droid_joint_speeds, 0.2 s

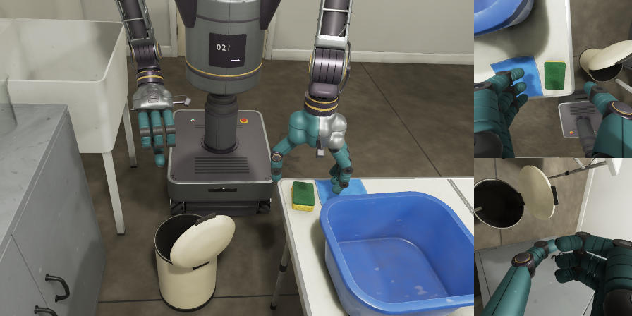R joints 10 59 -13 126 -17 -52 -15, 686 -241 749, 70 12 -71, 69 13 71, 0, tips 0 0 232, 37 18 173, 0 18 173, -37 18 173. L joints -2 64 -6 71 -25 47 97, 829 201 801, 0 6 -100, -17 -98 -6, 144, tips 0 92 233, 37 -80 235, 0 -80 235, -37 -80 235. Torso joints 122. Camera 1625 -123 1546, -76 10 -64, 8 99 7

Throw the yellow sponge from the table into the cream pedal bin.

[0.15, -0.48, -0.09, 0.29, -0.33, 0.13, 0.05, 1.00, 0.000, 0.000, 0.000, 0.000, 0.000, 0.000, 0.000, 0.000, 0.000, 0.000, 0.000, 0.000, -0.01, 0.05, -0.02, -0.04, -0.02, 0.00, -0.02, 0.38, 0.000, -0.027, 0.000, 0.000, 0.039, 0.000, 0.000, 0.039, 0.000, 0.000, 0.039, 0.000, 0.000]
